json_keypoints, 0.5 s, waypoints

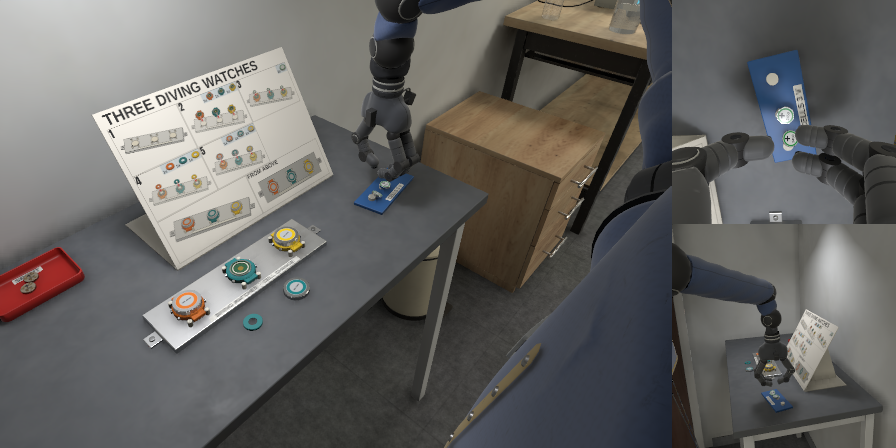R 606 -400 946, 0 1 -100, -100 9 0, 19, tips 0 -21 159, 15 20 160, -15 19 160. Base. Camera 110 281 1511, 51 -56 -65, -74 -68 0
{"arm": {"points": [605.7, -402.0, 1066.5, 625.6, -402.2, 946.6, 587.0, -398.7, 946.4], "thumb": [0.0, -21.5, 158.6], "index": [15.2, 20.3, 159.6], "middle": [-15.2, 19.5, 160.0]}, "base": [0.0, 0.0, 0.000]}

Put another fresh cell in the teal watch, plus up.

{"arm": {"points": [603.8, -418.3, 1035.5, 624.5, -417.6, 915.7, 584.8, -418.4, 915.4], "thumb": [0.0, -22.3, 158.7], "index": [15.2, 20.4, 159.6], "middle": [-15.2, 19.6, 159.9]}, "base": [0.0, -0.1, 0.000]}
